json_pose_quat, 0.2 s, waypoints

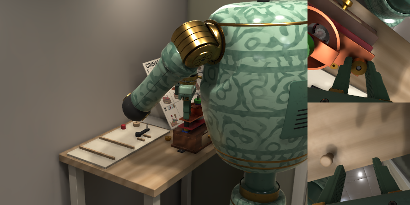R 465 -335 111, 1 0 -100, 31 -95 1, 46. L 337 50 137, 0 0 -100, -70 71 0, 23. Base. Camera -888 938 697, 81 -49 -32, -52 -85 0
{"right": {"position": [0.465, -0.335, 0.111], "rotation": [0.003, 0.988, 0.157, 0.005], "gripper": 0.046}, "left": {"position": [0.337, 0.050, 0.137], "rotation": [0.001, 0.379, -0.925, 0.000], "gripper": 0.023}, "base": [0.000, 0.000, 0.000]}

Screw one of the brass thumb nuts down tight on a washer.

{"right": {"position": [0.464, -0.334, 0.112]}, "left": {"position": [0.337, 0.051, 0.137], "rotation": [0.001, 0.370, -0.929, 0.001], "gripper": 0.000}}
